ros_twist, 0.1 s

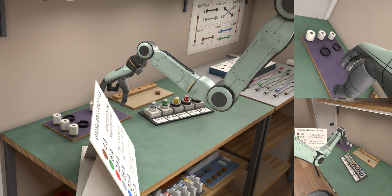R 688 88 99, 0 -1 -100, 93 36 -1, 55, tips 19 19 148, 30 93 150, 8 94 150, -13 48 79. Base. Camera -130 1282 723, 45 -81 -38, -86 -51 8

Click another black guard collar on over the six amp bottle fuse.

twist: {linear: {x: 0.106, y: 0.197, z: -0.006}, angular: {x: 0.00, y: 0.04, z: 0.48}}
gripper: {position: 0.056}
thumb: {thumb_x: 0.000, thumb_y: 0.000, thumb_z: 0.000}
index: {index_x: 0.000, index_y: 0.000, index_z: 0.000}
middle: {middle_x: 0.000, middle_y: 0.000, middle_z: 0.000}
ring: {ring_x: 0.000, ring_y: 0.000, ring_z: 0.000}
cmd_vel: {linear: {x: 0.000, y: 0.000}, angular: {z: 0.00}}
